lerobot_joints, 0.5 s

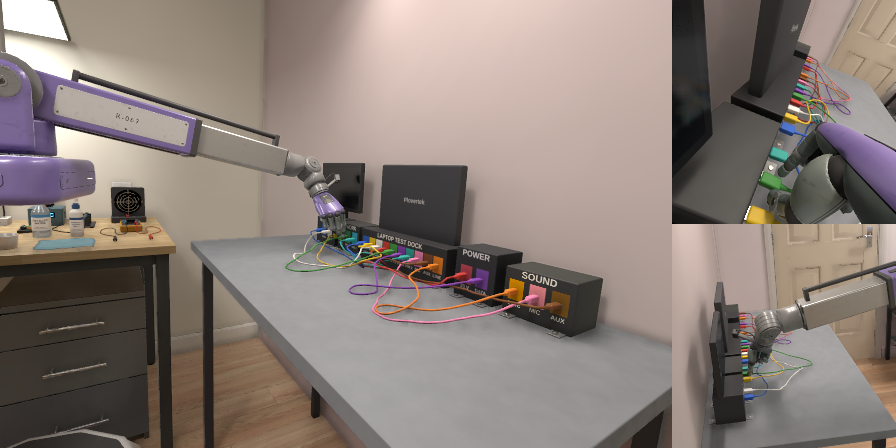R joints -17 80 236 -38 -74 116, 813 111 61, 30 9 -95, 10 -99 -7, 1, tips 14 33 122, 16 65 123, 7 32 70, -8 29 65, -17 31 56. Torso joints 682. Base. Camera 419 -914 248, 34 93 -14, 94 -34 5
{"j1.pos": -16.5, "j2.pos": 79.7, "j3.pos": 236.2, "j4.pos": -37.7, "j5.pos": -73.6, "j6.pos": 116.5, "grip.pos": 1, "thumb_x.pos": 14.4, "thumb_y.pos": 32.7, "thumb_z.pos": 122.1, "index_x.pos": 15.6, "index_y.pos": 65.1, "index_z.pos": 122.7, "middle_x.pos": 7.0, "middle_y.pos": 32.5, "middle_z.pos": 69.9, "ring_x.pos": -7.6, "ring_y.pos": 28.9, "ring_z.pos": 64.7, "little_x.pos": -17.4, "little_y.pos": 31.1, "little_z.pos": 56.5, "t1.pos": 682.2, "forward.pos": 0.0, "left.pos": 0.0, "turn_left.pos": 0.0}

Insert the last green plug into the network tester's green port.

{"j1.pos": -17.3, "j2.pos": 83.2, "j3.pos": 162.5, "j4.pos": -36.3, "j5.pos": -78.5, "j6.pos": 113.5, "grip.pos": 16, "thumb_x.pos": 15.4, "thumb_y.pos": 22.3, "thumb_z.pos": 122.0, "index_x.pos": 15.2, "index_y.pos": 73.2, "index_z.pos": 122.7, "middle_x.pos": 6.0, "middle_y.pos": 35.7, "middle_z.pos": 85.5, "ring_x.pos": -8.3, "ring_y.pos": 29.9, "ring_z.pos": 76.3, "little_x.pos": -17.4, "little_y.pos": 31.4, "little_z.pos": 68.4, "t1.pos": 682.2, "forward.pos": 0.3, "left.pos": 0.0, "turn_left.pos": 0.0}
